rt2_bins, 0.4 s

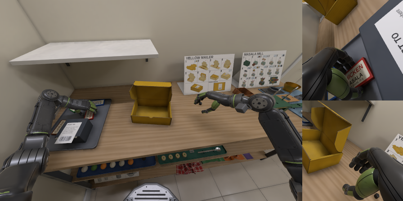R 476 -263 150, 16 39 -91, 81 47 34, 42, tips 15 18 124, 22 75 125, 4 76 125, -12 75 122, -27 78 109. L 533 411 19, 21 3 -98, -24 97 -2, 51, tips 14 -12 124, 21 -78 125, 4 -78 125, -12 -73 122, -27 -74 109. Base. Head 0 43. Camera 104 -1 542, 73 0 -68, 0 -100 0

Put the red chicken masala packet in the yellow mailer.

0 128 129 128 128 128 128 143 128 128 128 128 128 128 128 128 128 128 128 128 128 128 128 122 100 170 130 111 141 159 128 128 128 128 128 128 128 128 128 128 128 128 128 128 128 128 128 128 128 128
